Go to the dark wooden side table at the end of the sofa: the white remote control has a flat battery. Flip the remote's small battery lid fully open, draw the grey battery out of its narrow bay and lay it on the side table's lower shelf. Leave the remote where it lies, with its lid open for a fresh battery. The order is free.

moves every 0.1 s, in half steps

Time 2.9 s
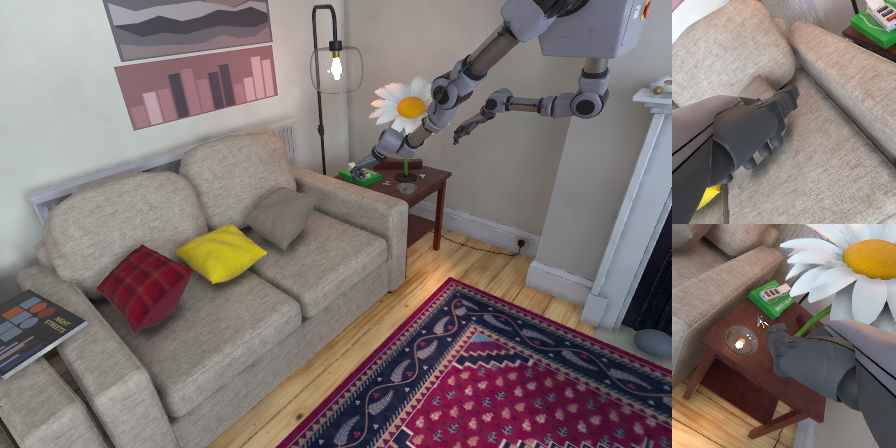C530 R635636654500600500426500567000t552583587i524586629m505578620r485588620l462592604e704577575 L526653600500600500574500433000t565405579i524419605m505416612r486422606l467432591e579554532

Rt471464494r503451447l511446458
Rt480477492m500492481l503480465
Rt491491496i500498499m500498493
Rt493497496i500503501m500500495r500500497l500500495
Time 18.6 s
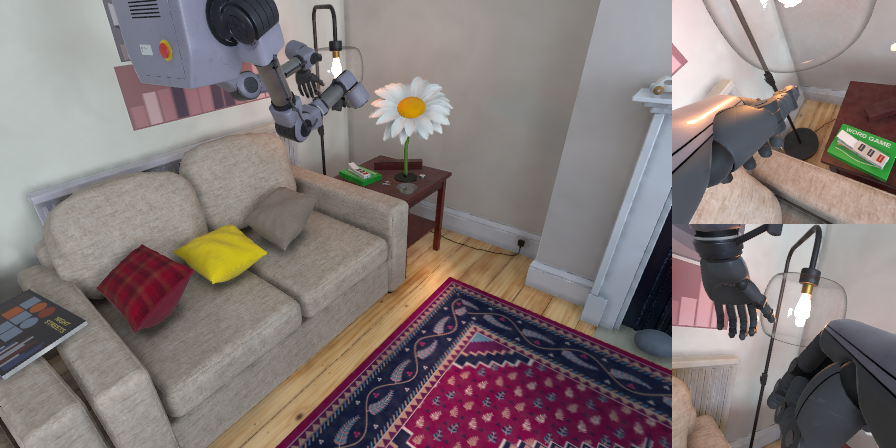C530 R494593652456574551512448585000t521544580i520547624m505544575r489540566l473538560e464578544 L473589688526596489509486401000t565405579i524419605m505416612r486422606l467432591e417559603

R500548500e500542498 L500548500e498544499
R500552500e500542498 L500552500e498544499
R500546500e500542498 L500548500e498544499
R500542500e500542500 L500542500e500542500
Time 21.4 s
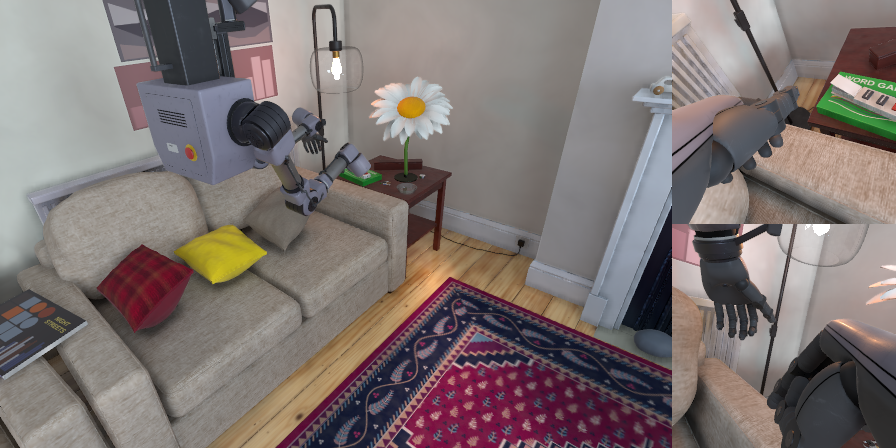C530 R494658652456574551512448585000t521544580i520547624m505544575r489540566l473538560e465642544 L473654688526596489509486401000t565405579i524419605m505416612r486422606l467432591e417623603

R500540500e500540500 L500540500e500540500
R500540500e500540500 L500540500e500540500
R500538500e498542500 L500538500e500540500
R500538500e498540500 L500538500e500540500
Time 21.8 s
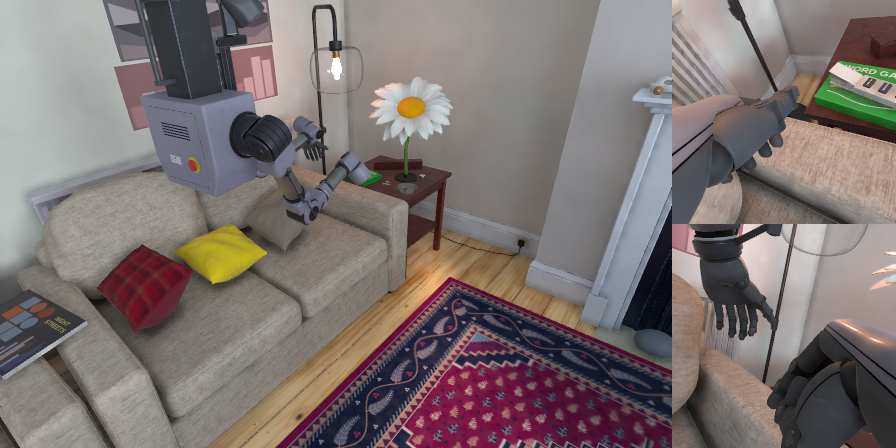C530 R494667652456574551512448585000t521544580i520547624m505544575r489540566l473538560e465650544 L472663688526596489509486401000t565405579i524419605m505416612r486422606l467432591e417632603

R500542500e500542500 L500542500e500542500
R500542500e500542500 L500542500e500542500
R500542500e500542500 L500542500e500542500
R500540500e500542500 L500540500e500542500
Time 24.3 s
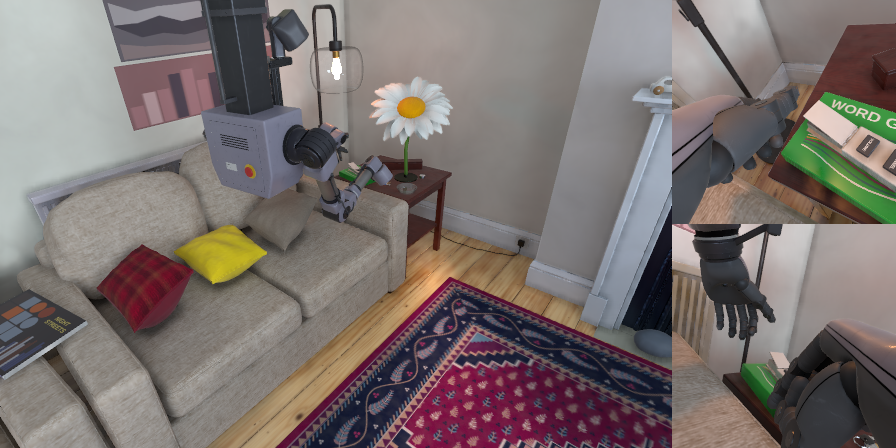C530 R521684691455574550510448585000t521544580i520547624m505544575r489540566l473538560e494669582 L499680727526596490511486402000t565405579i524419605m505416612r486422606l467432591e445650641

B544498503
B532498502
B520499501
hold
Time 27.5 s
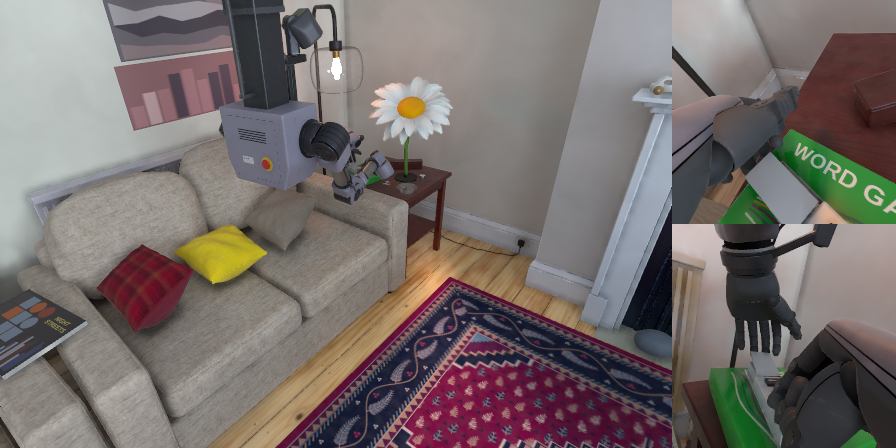C530 R524690717454573549509448585000t521544580i520548625m505544575r489540566l473538560e503663605 L516690743526596490513486402000t565405579i524419605m505416612r486422606l467432591e457643658

R499516496 L507492486
L506490484498502499500
Ri500496499 L505484485493504496500
L505478486488508495500
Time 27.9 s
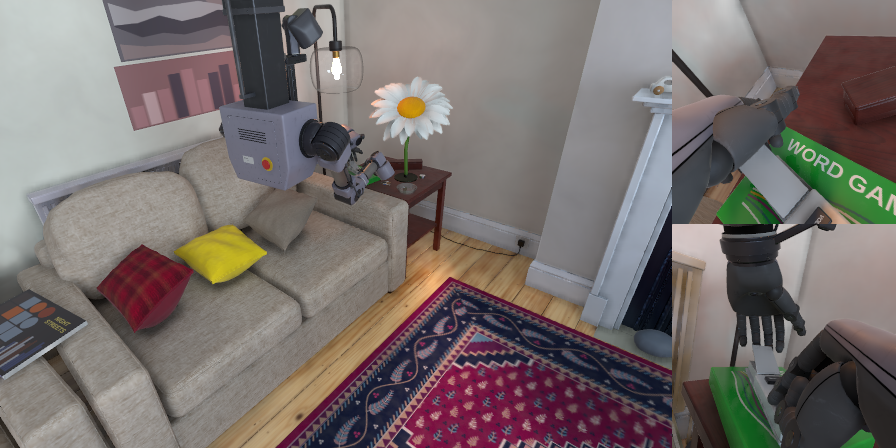C530 R524690716453573550509448585000t521544580i521551626m505544575r489540566l473538560e503663604 L518687739528595487511483402000t565405579i524419605m505416612r486422606l467432591e458644656

Ri499494498 L503476487486510493500
L501474487486510491500
Ri500495498 L501474487483510490500
R497514497i500495498 L501474487483512490500
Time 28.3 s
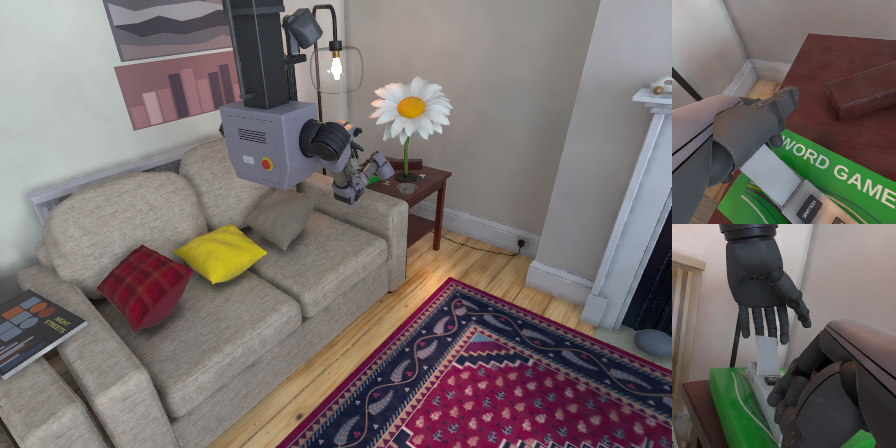C530 R524690717453573550509448585000t521544580i521550625m505544575r489540566l473538560e503663604 L519681736533591474502472404000t565405579i524419605m505416612r486422606l467432591e457643658

L503474487483514490500
Ri500496498 L502476483481514490500
L504476483481514490500
Ri499493497 L506482480481514490500
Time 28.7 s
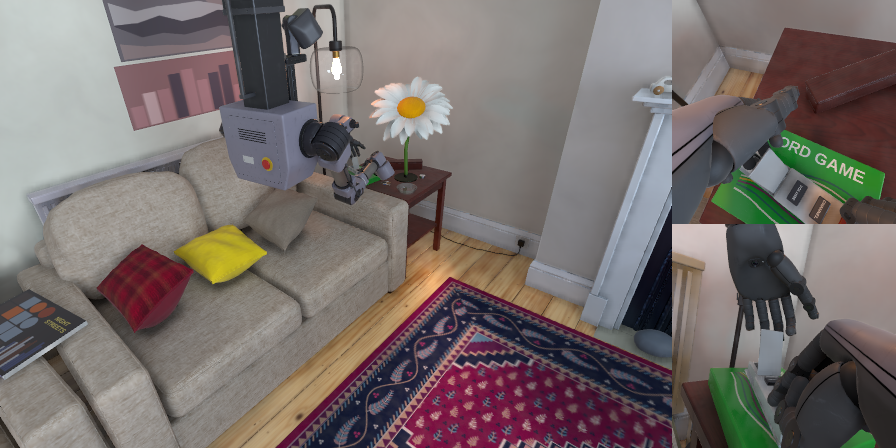C530 R524690717453573550509448585000t521544580i521550625m505544575r489540566l473538560e503663604 L520676732536584459489460409000t565405579i524419605m505416612r486422606l467432591e456642661

L507484478479516491500
L505490478479514491500
Ri499492497 L506492480481514490500
L506496480484514492500
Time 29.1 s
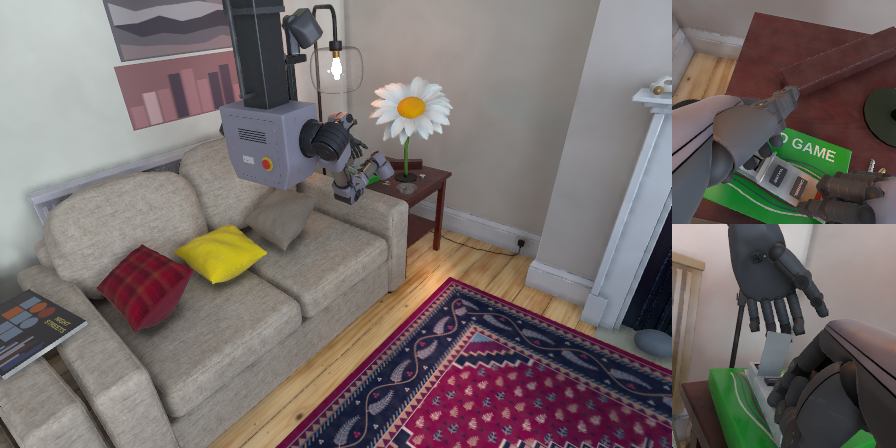C530 R524690717453573550509448585000t521544580i521549625m505544575r489540566l473538560e503663604 L521673728536574444476449417000t565405579i524419605m505416612r486422606l467432591e454639665

Ri499492497 L504498483486512493500
Ri499491496 L502500489491508496500
Ri499492496
Ri499490496
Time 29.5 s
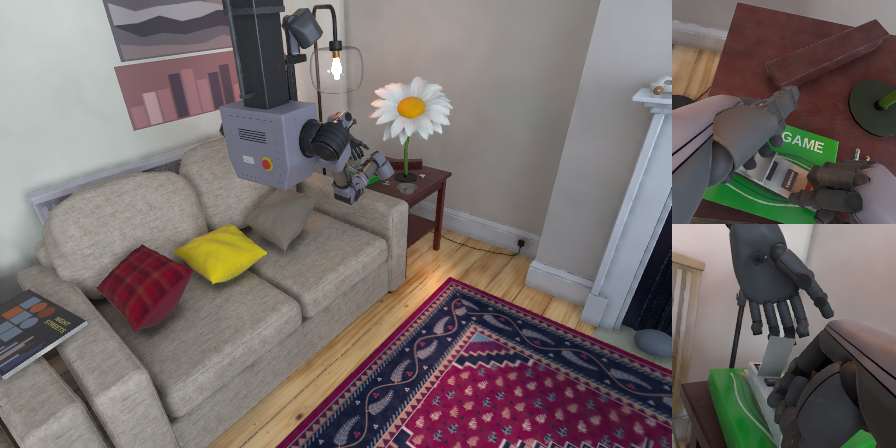C530 R524690717453573550509448585000t521544580i520548625m505544575r489540566l473538560e503663604 L522673726535570438471446421000t565405579i524419605m505416612r486422606l467432591e453638667

Ri499488495
hold
Ri499489495
L501502494
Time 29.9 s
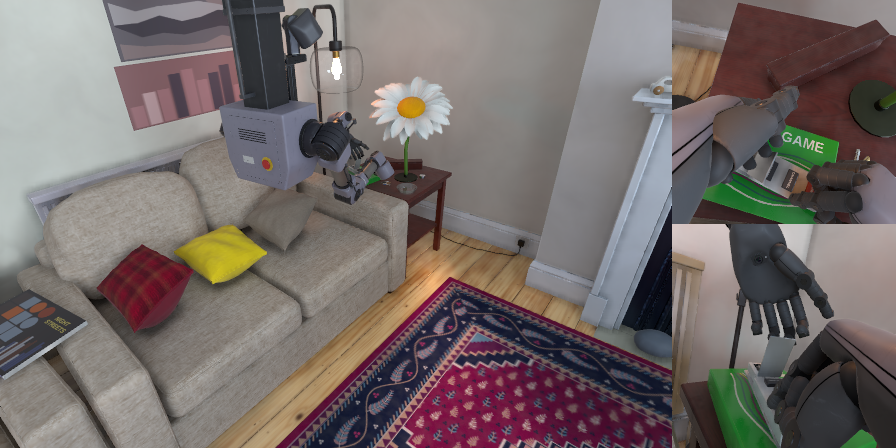C530 R524690717453573550509447585000t521544580i520547624m505544575r489540566l473538560e503663604 L522673726535571439471446421000t565405579i524419605m505416611r486422606l467432591e453638667

hold
hold
hold
Ri499489495 L490510509505488505500
L481516523513474509500
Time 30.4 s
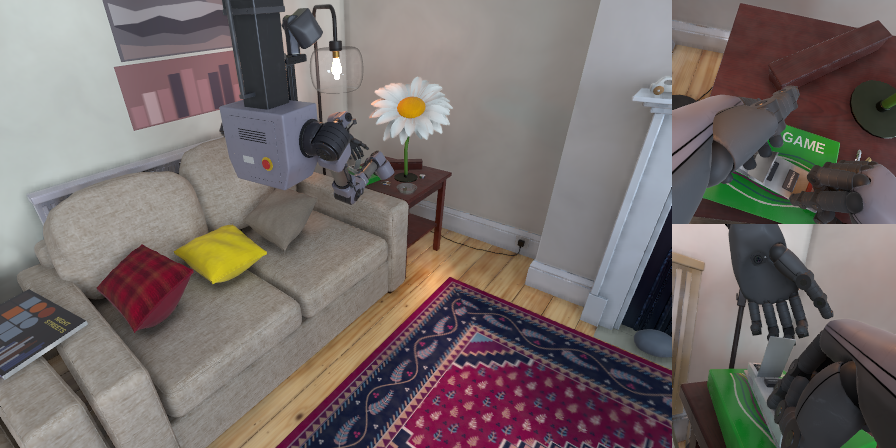C530 R524690717453573550509447585000t521544580i520547624m505544575r489540566l473538560e503663604 L521674727536572441475447419000t565405579i524419605m505416611r486422606l467432591e453639666

Ri499489494 L478518528515470513500
L478516530517468512500
Ri499488494 L478516530517470512500
L478518528517470512500
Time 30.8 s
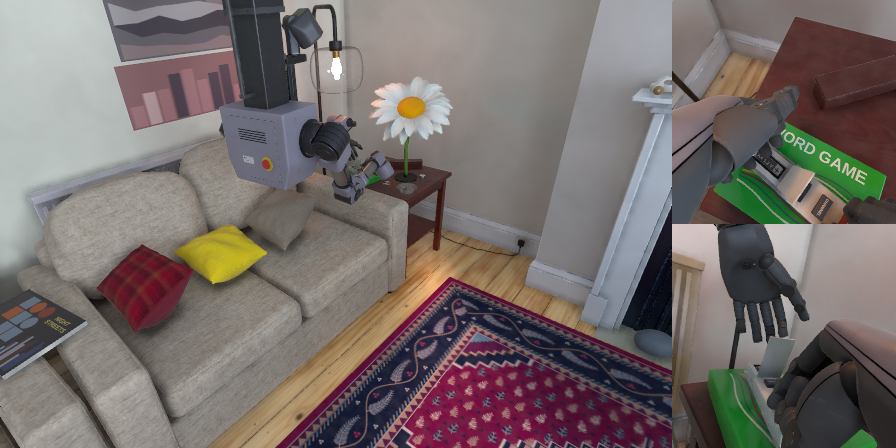C530 R524690717453573550509447585000t521544580i520547624m505544575r489540566l473538560e503663604 L517677735541582459498456410000t565405579i524419605m505416611r486422606l467432591e454642663

Ri499486494 L480520527517470512500
Ri499487494 L482518527517468512500
Ri499486493 L480518529517468512500
Ri499489494 L480520529517468512500
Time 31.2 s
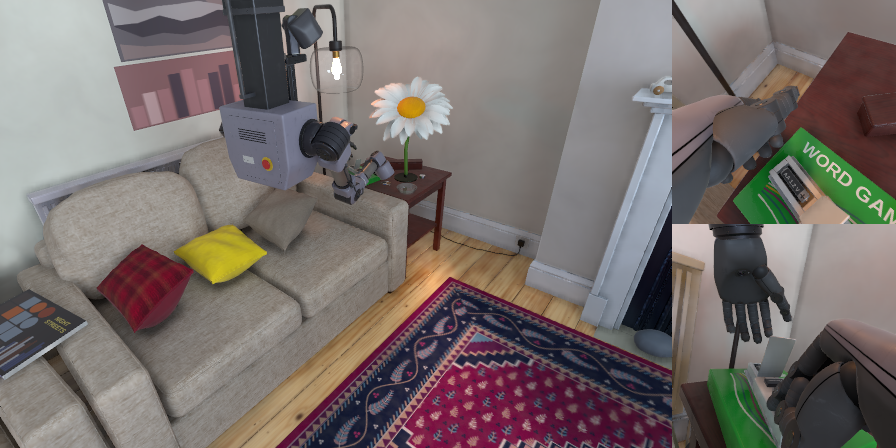C530 R524690717453573550509447585000t521543580i520545624m505544575r489540566l473538560e503663604 L512681742540589480523468408000t565405579i524419605m505416611r486422606l467432591e455644661

Rt500501500i499488494 L480518527515470513500
Ri499489495 L482518527515470513500
Ri499487494 L482518527517470512500
Ri499490495 L483518525517472510500
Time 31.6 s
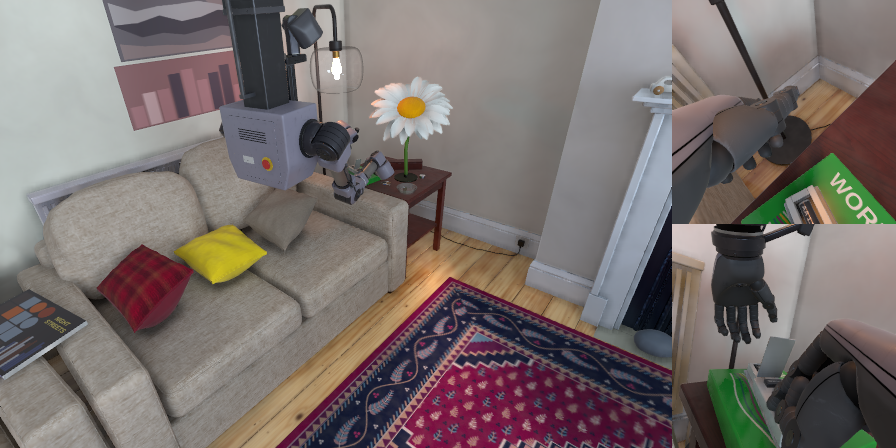C530 R524690717454573550509448585000t521544580i520545624m505544575r489540566l473538560e503663604 L508685750534594499546483413000t565405579i524419605m505416611r486422606l467432591e456642661

L489512515510482506500
Ri499490495
Ri499489494
hold
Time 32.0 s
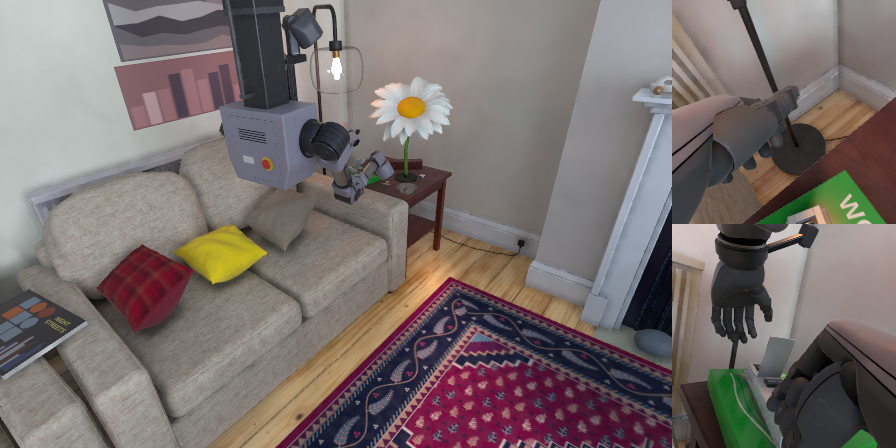C530 R524690717454573550509448585000t521543580i520544623m505544575r489540566l473538560e503663604 L507686753531595506554488416000t565405579i524419605m505416611r486422606l467432591e456640662

Ri499491495
Ri499492496
L499504494
Ri499492496
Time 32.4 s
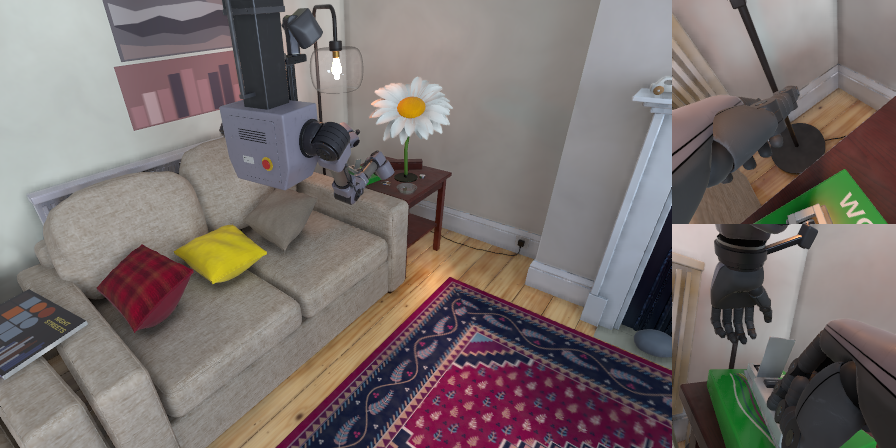C530 R524690717454573550509447585000t521544580i520546624m505544575r489540566l473538560e503663604 L507686752531595506553487416000t565405579i524419605m505416611r486422606l467432591e456640662

hold
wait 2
Ri499490495 Lt507508506i500498507m500504499r500501499
Lt511536524i500490516m500519492r501511496l501504499
Lt495567540i501481519m500532481r502525486l503515495
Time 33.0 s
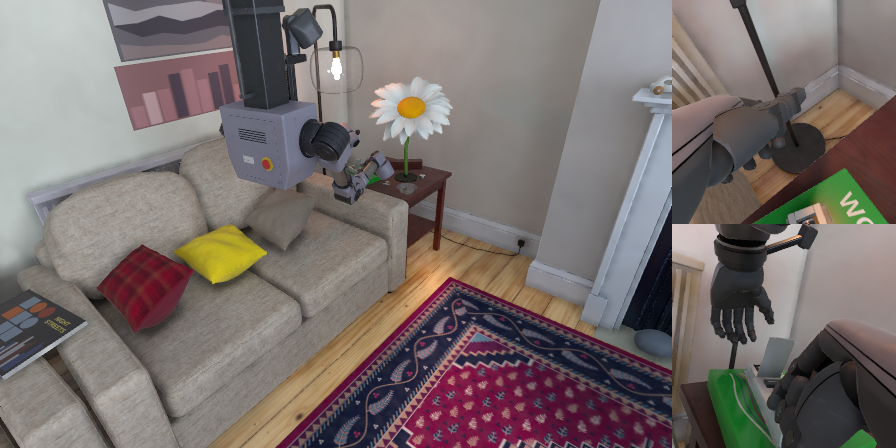C530 R524690717454573550509447585000t521544580i520546624m505544575r489540566l473538560e503663604 L507686752531595506553487416000t572415587i524415613m505422609r486424605l467433591e456640662

Ri499489495 Lt458588539i502480512m500534470r502534469l505524483
Lt445574522m500522473r502527467l505524475
Ri499489494 Lt458543505m500509483r501513476l503516476
Lt481521497i500499500m500503492r500504490
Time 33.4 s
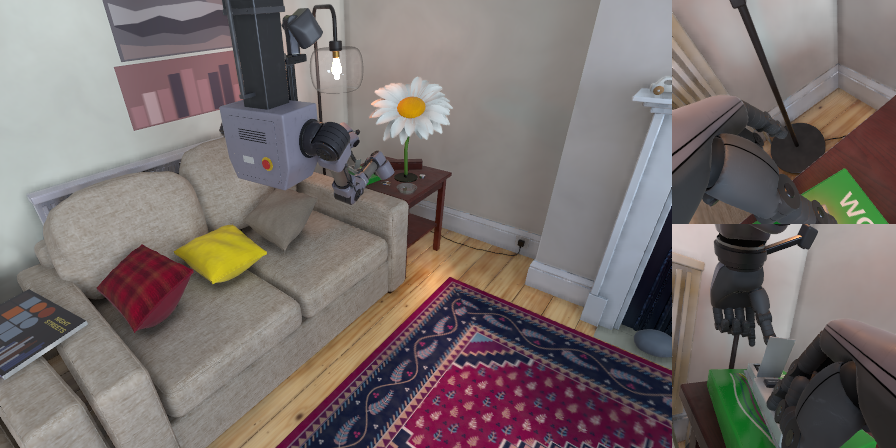C530 R524690717454573550509447585000t521544580i520545624m505544575r489540566l473538560e503663604 L507686752531595506553487416063t526504625i526395625m505456578r489459570l473460567e456640662

Ri499489494 Lt490508498r500501496l500502494
Ri499490495 Lr500500498l500500497
R496520491 L499502494t495493501i499506501l500500498
R496524491 L502504491t498489501i499510501
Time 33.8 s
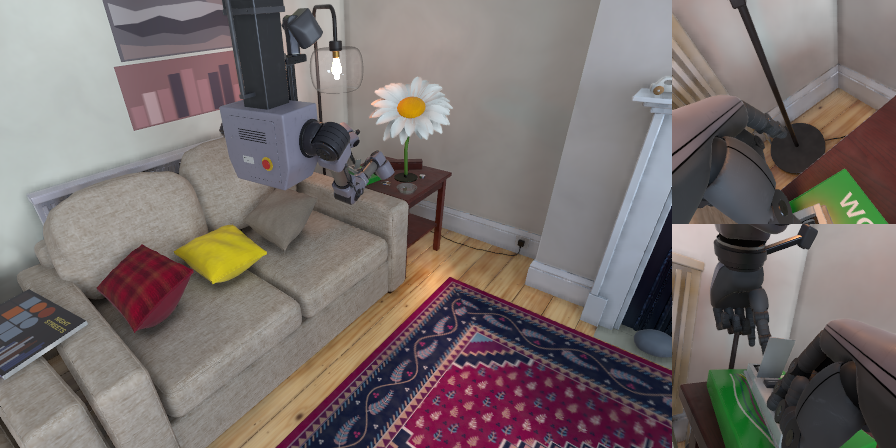C530 R524690717454573550509447585000t521544580i520546624m505544575r489540566l473538560e503663604 L507686752531595506553487416068t516510624i526397625m505457575r489460566l473462560e456640662

R496526491 L503504487t499487501i499511501
L503504487t500489500i499510500
L503504487t500489500i499510500
L504504489t500489500i499511500
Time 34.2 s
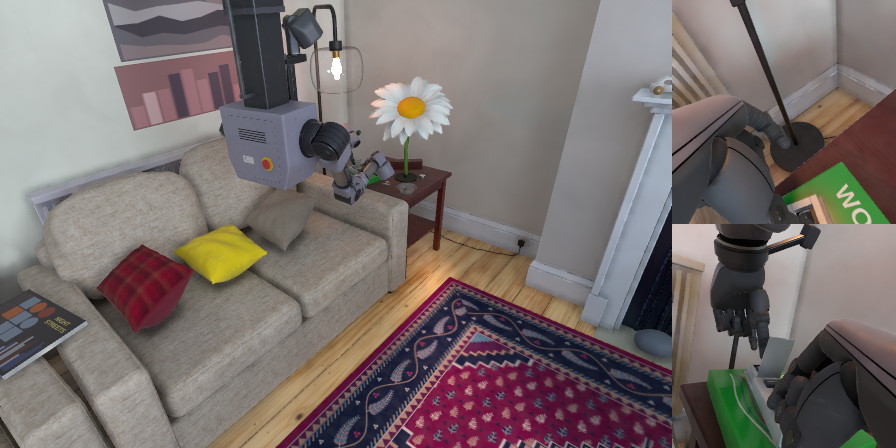C530 R524690717453573551509447584000t521544580i520546624m505544575r489540566l473538560e503663604 L508687750531595506553487416046t515495625i524411626m505457575r489460566l473462559e457641660

L504504489t500494500i499511500
L503504487t500496500i500504500
L503504487t500497500i500504500
L503504487t500498500
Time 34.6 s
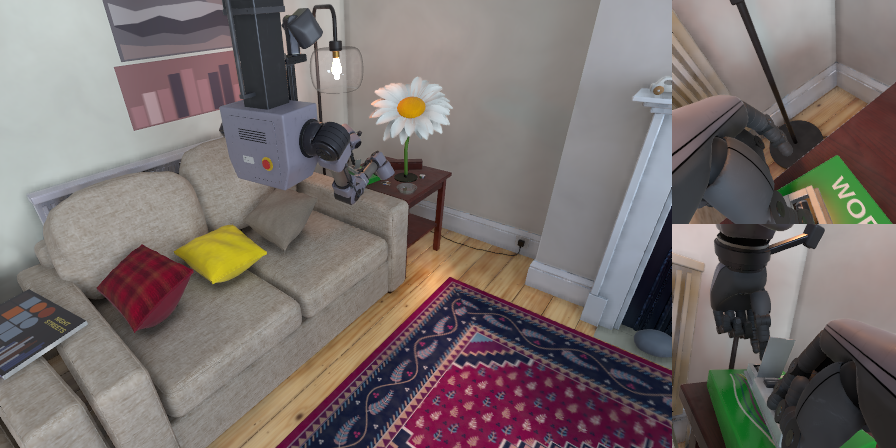C530 R524690717453573551509447584000t521544580i520546624m505544575r489540566l473538560e503663604 L509687749531595506553488416034t515488625i523420626m505457575r489460566l473462559e457642659

L504504489t500498500
L503504487t500500499i500503500
L503504487t500494499i499508499m500500498r500500498l500500499
L503504487t500499500i500500499m500499500r500501500l500500501
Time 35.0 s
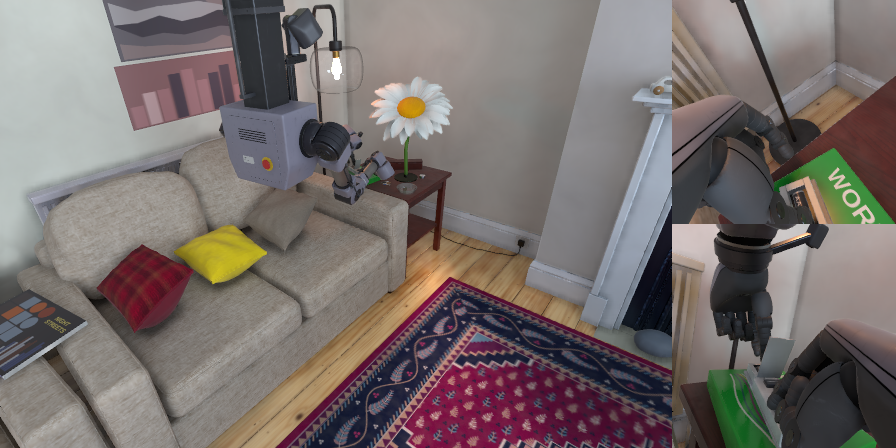C530 R524690717453573551509447584000t521544580i520546624m505544575r489540566l473538560e503663604 L510688747531595506553487416029t515485624i523424626m505457574r489460566l473462559e458642657

L504504489i500498500r500500501l500500501
L504504489m500500501r500500501
L502504489
Ll500500499
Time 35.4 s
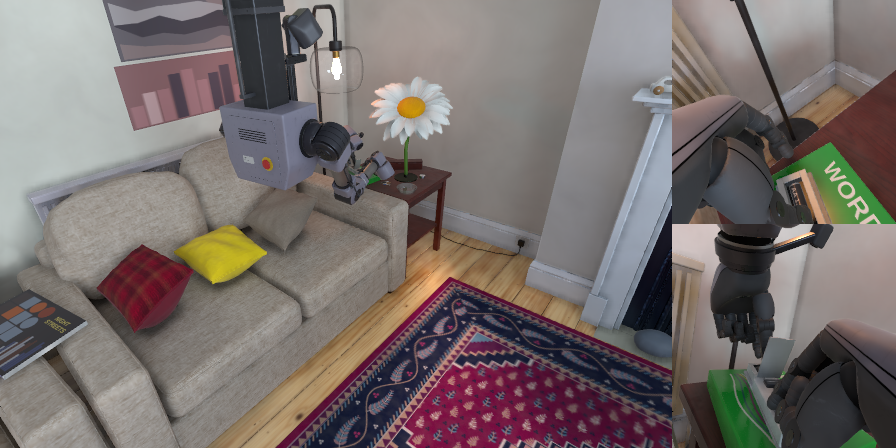C530 R524690717453573551509447584000t521544580i520546624m505544575r489540566l473538560e503663604 L511688745531595506553488416030t515485624i523422626m505456574r489460566l473462560e458643656

hold
L499502496
hold
L499504496
L501506494
L502510491499500502500
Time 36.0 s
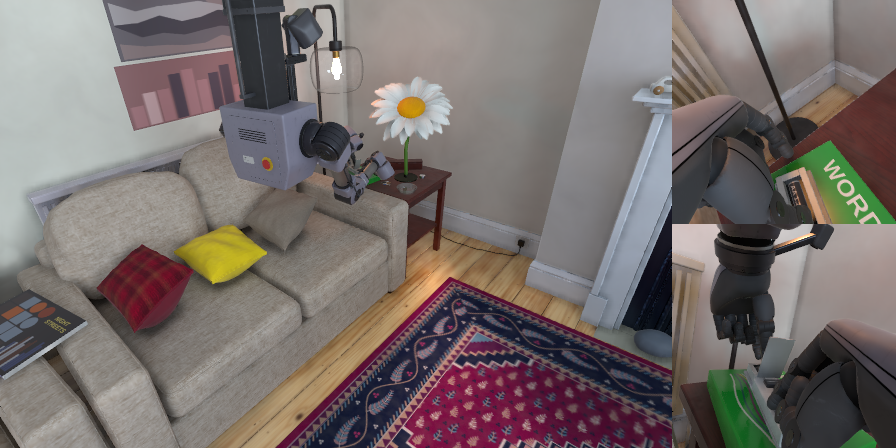C530 R524690717453573551509447584000t521544580i520546624m505544575r489540566l473538560e503663604 L511688745531595506553487416031t515485624i523422626m505457574r489460566l473462559e458643656

L502512491
L502508493
L500504492
L500504492
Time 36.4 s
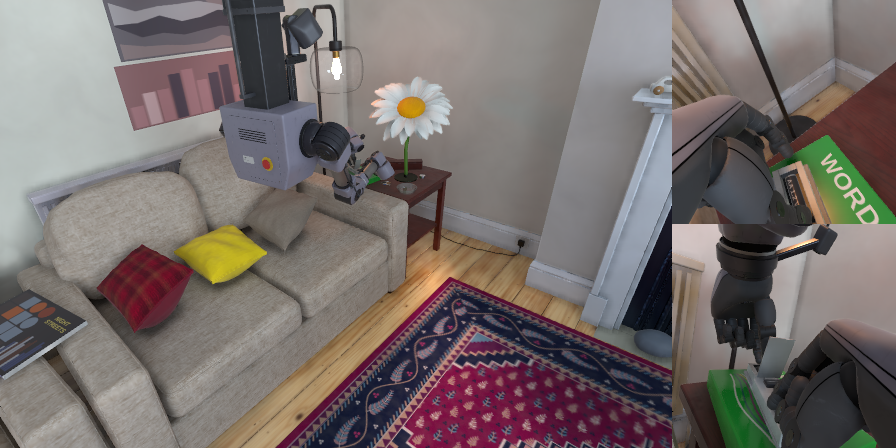C530 R524690717453573551509447584000t521544580i520546624m505544575r489540566l473538560e503663604 L512690744531595505553488416031t515485624i523422626m505457574r489460566l473462559e459643656

L500506492
hold
L499506494
L499510496
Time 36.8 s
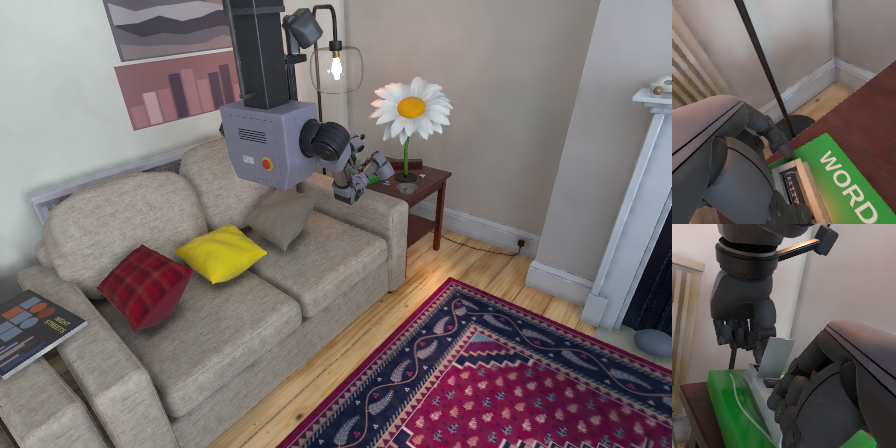C530 R524690717453573551509447584000t521544580i520546624m505544575r489540566l473538560e503663604 L512690743531595505553488416029t515484624i523422626m505457574r489460566l473462559e459643656

L499510496t499502500
L497510495
Lt499503500
L499508494
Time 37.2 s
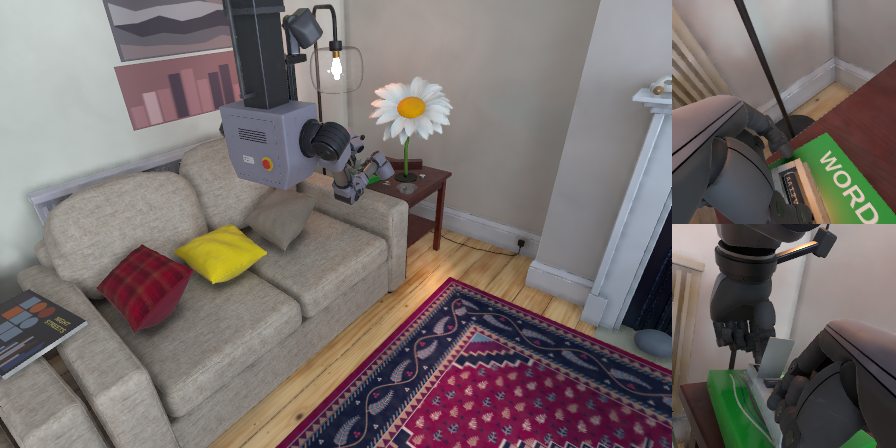C530 R524690717453573551509447584000t521544580i520545624m505544575r489540566l473538560e503663604 L512691744531595505553487416030t515484624i523422626m505457574r489460566l473462559e459643656

hold
hold
Lt500498500i500503500
L497508495t500494500i499507500
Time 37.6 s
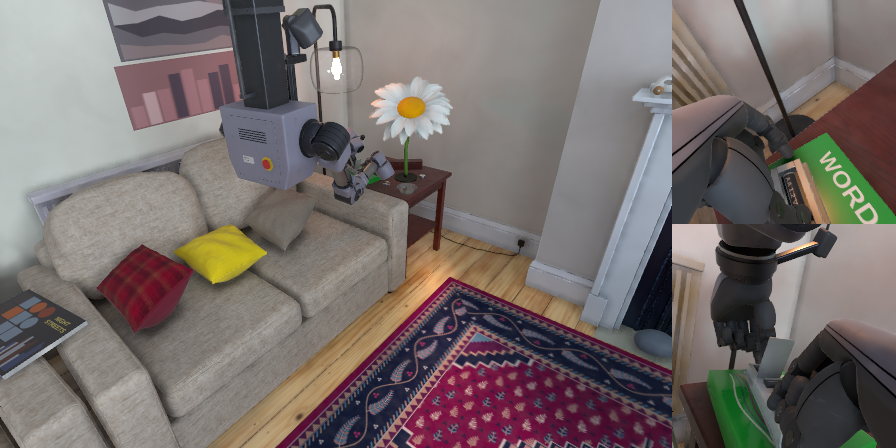C530 R524690717453573551509447584000t521544580i520546624m505544575r489540566l473538560e503663604 L512691744531595505553487416029t515484624i523424626m505457574r489460566l473462559e459643656

Lt500490500i499510500
Lt500489500i500505500
Lt500499500
Lt501488498i499513497m500500498r500500498l500500499
Lt502475493i498525491m500500497r500500497l500500497
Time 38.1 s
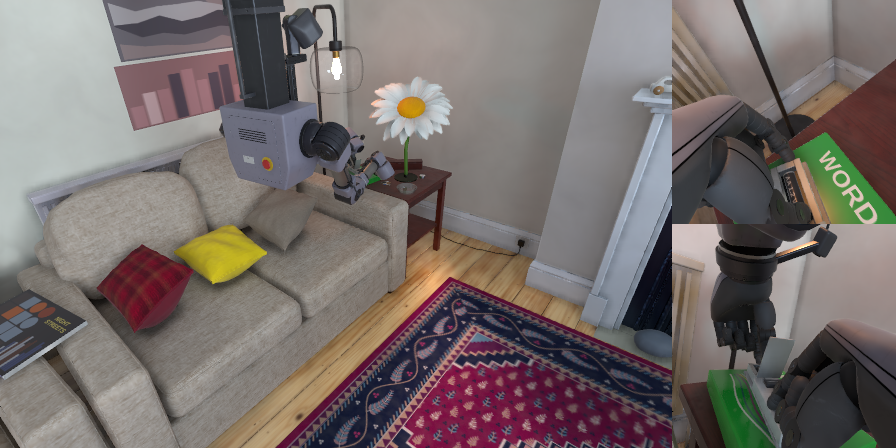C530 R524690717453573551509447584000t521544580i520546624m505544575r489540566l473538560e503663604 L512691744531595505553487416025t515483625i523429626m505457574r489460566l473462559e459643656

Lt503465489i497532486m500500497r500500497
Lm500500497r500500497
Lt503464489i497532487m500500497r500500497l500500498
Lm500500497r500500497l500500498
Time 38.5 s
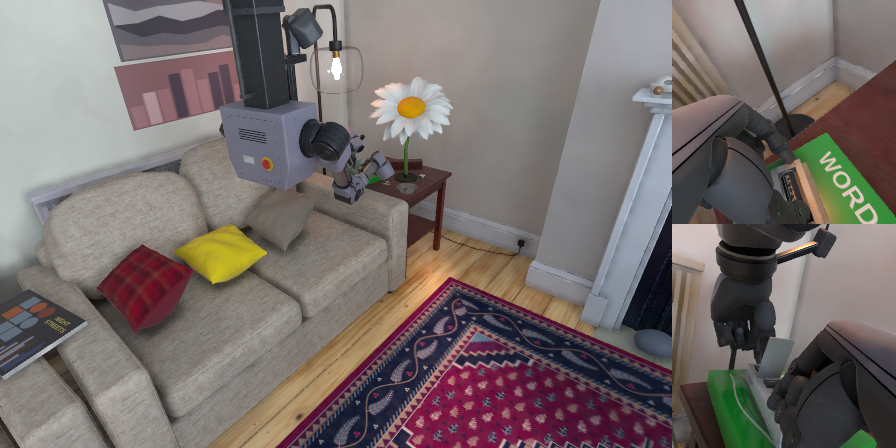C530 R524690717453573551509447584000t521544580i520546624m505544575r489540566l473538560e503663604 L512691744531595505554487417022t515481624i522432625m505456570r489460562l473462556e459642656

Lm500500497r500500497l500500498
Lm500500497r500499497l500499498
Lt503466489i497530487m500500497r500499497l500499498
Lt503467490i498529488m500500497l500499498
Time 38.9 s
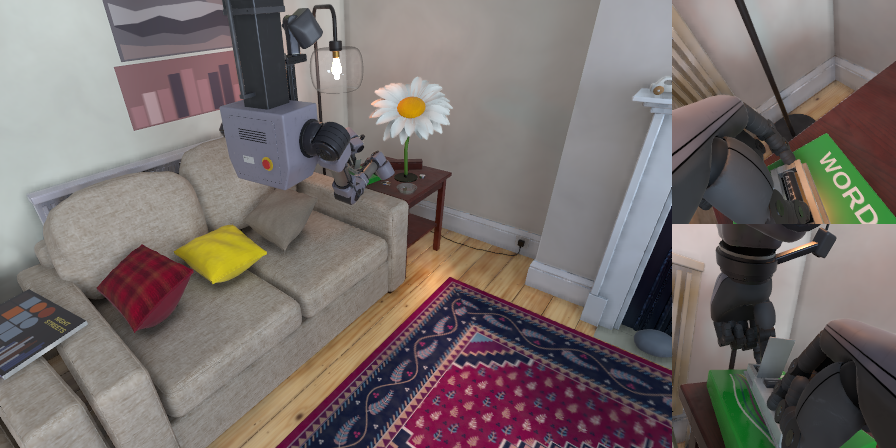C530 R524690717453573550509447584000t521544580i520545624m505544575r489540566l473538560e503663604 L512691744531595505554487417022t515481625i522432625m505456566r488459558l473462553e459642656

Li498528488m500500497r500499498l500499498
Lt503468491i498528489m500499498r500499499
Lr500499499l500499499
Lm500499499r500499499l500499499
hold
Li498527489
Lt503469491
hold
hold
Lt503468490i498528489
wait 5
Lt503468491
hold
hold
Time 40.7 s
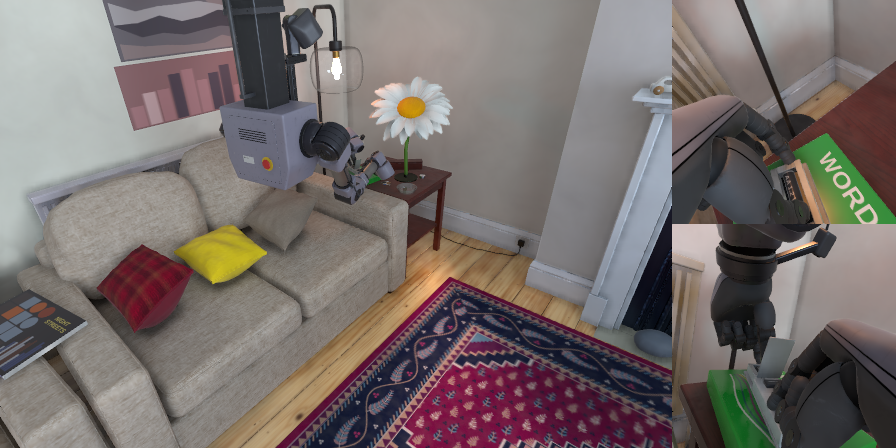C530 R524690717453573551509447584000t521544580i520545624m505544575r489540566l473538560e503663604 L512691744531595505554487417023t515481625i522432625m505455563r488457555l472460551e459642656

L497506495493502498500t503469491i498527489
L495506497484502492500t502471492i498525491r500499500
L496504499481502490500t503466489i497530488
L496502499479502491500t504464488i497530487
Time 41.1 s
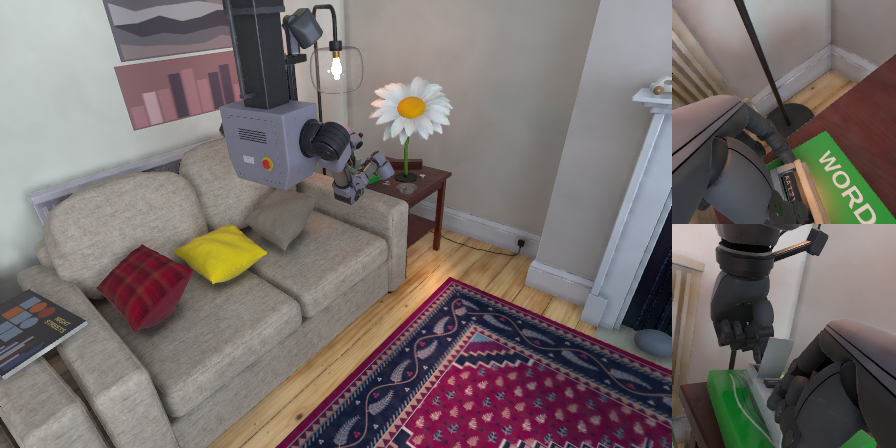C530 R524690717453573551509447584000t521544580i520545624m505544575r489540566l473538560e503663604 L512691744536593497553477418023t513481624i522432625m505455563r488457555l472460551e458641659

L496502499479502489500t506464488
L494502499479502489500i497530487
L494502499479500489500
L495502497479500491500t507463488
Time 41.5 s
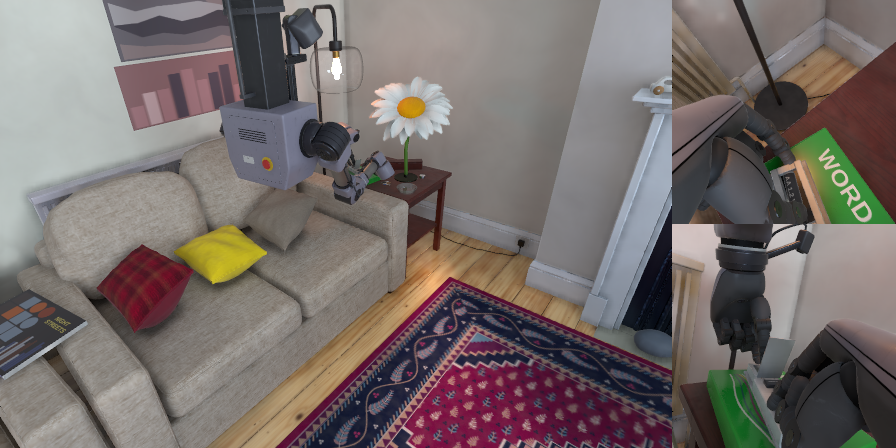C530 R524690717453573551509447584000t521544580i520545624m505544575r489540566l473538560e503663604 L512690745544588483550460423022t512481624i522433625m505455563r488456555l472460551e456637665

L495502497486502493500
L497504495495502497500
R495526489i499490495
hold
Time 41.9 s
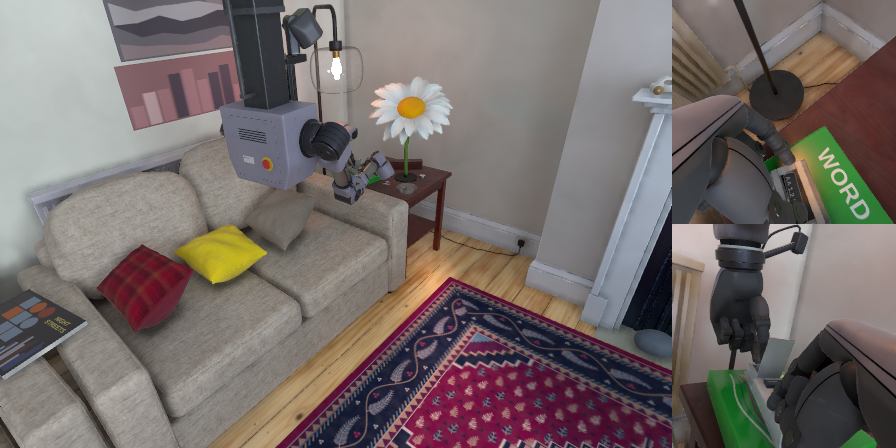C530 R524690717453573551509447584000t521544580i520545624m505544575r489540566l473538560e503663604 L512690745547586478548455425022t513482625i522433625m505455563r488456555l472460551e456635667

hold
Lt507463488
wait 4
Lt508463488
hold
Lt507463487
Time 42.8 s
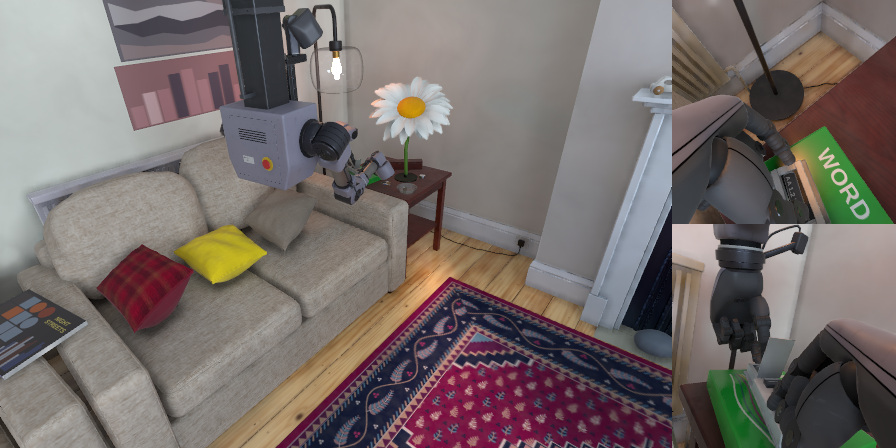C530 R524690717453573551509447584000t521544580i520545624m505544575r489540566l473538560e503663604 L512690745547586478548455425022t515482625i522433625m505455563r488456555l472460551e456636667

hold
hold
hold
hold
hold
hold
Li498529488
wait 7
L497504495496500499500t505469491i498524491
L497504497493500496500t502488498i499509498
L497502495498502499500t500501500i500499500
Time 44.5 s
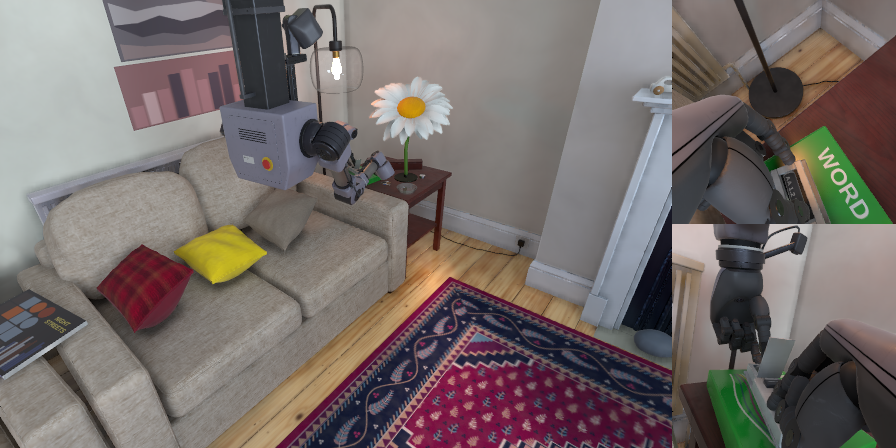C530 R524690717453573551509447584000t521544580i520545624m505544575r489540566l473538560e503663604 L512690745548584476548452426023t515482625i522433625m505455563r488456555l472460551e455635668

L500500492505504503500
L502500489514504507500t500501500i500499500
L502500489521504509500i500501500
L503500487523504511500t500501500i500499500
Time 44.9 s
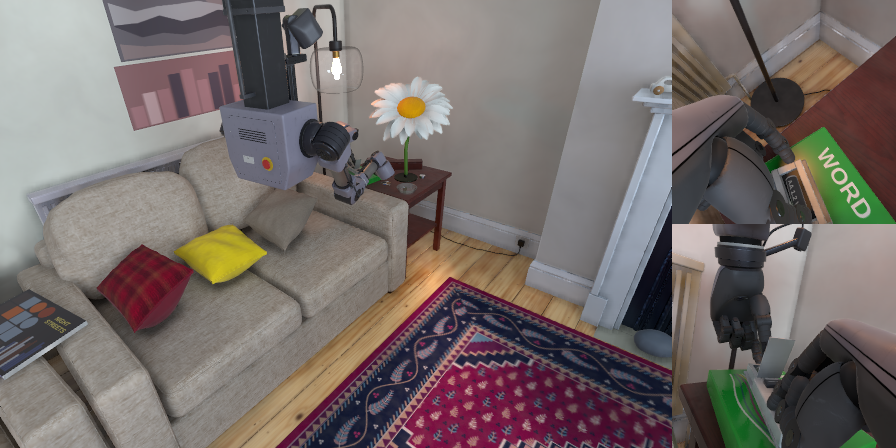C530 R524690717453573551509447584000t521544580i520546624m505544575r489540566l473538560e503663604 L512689744544588483548461421027t515485625i523430625m505455563r488456555l472460551e456638664

L505500488521502511500t500504499i501495500m500501503r500501502l500501502
L504504489516502508500t499506499i501490500m500501507r500503506l501502505
L502510491511502504500t499510499i501488500m500502507r500503506l501503506
L500514492t499510500i501492500m500500506r500502507l500502505
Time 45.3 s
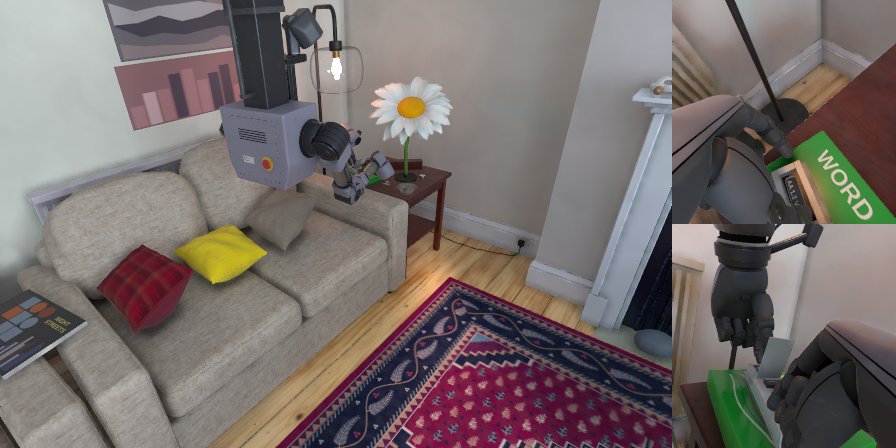C530 R525690717453573551509447584000t521544580i520545624m505544575r489540566l473538560e503663604 L512689744538592493548474416033t516486624i523420626m505457569r489459560l473462555e457642659

L500516492t499510500m500500505r500501505l500500504
Ri499489494
L501514487r500500502
L503514487500500502500t499507501m500500501l500500501
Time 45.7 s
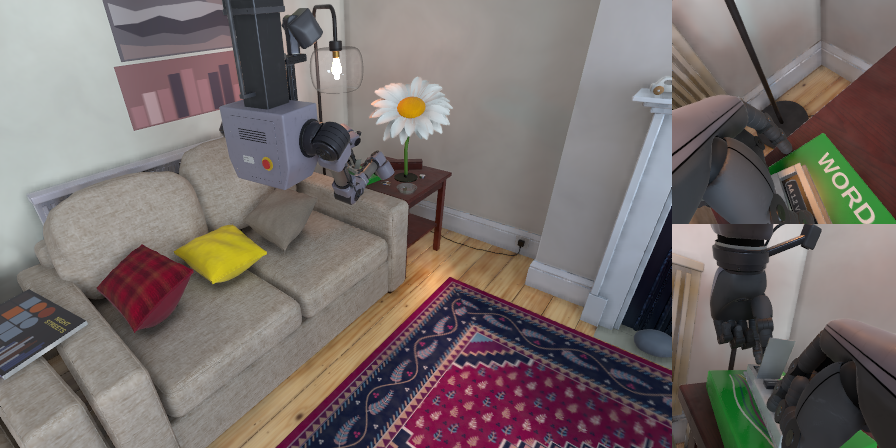C530 R524690718453573551509447584000t521544580i520544623m505544575r489540566l473538560e503663604 L512689745539592494548474416038t516490624i524417626m505457573r489460565l473462559e457642659

Ri499491495 Lt498507501
Lt498507501
Ri499491496 L503514485
Ri499492496 L501512487
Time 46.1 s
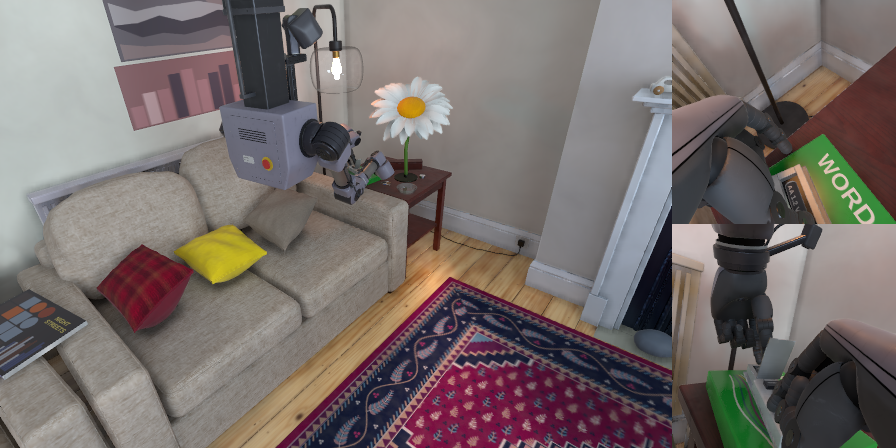C530 R524690718453573551509447584000t521544580i520544623m505544575r489540566l473538560e503663604 L512689745538592494548474416038t515490625i524417626m505457574r489460566l473462559e457642659

Ri499491496 L500510490
Ri499490495 L499508494
L497506497
L497504497
